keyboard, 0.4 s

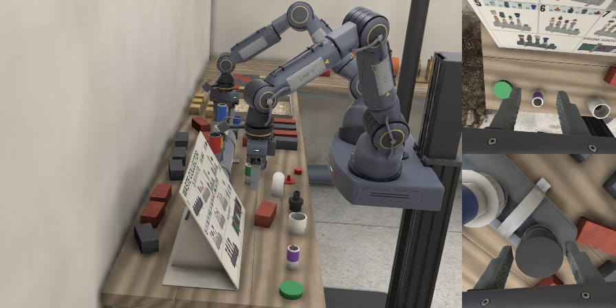R 3 709 2036, 0 100 0, -71 -1 71, 65. L 88 607 1291, 0 100 0, 8 0 100, 43. Base. Camera 859, 2 38 92, 100 -5 0

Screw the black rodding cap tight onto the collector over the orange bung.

R> r1 q3 x40
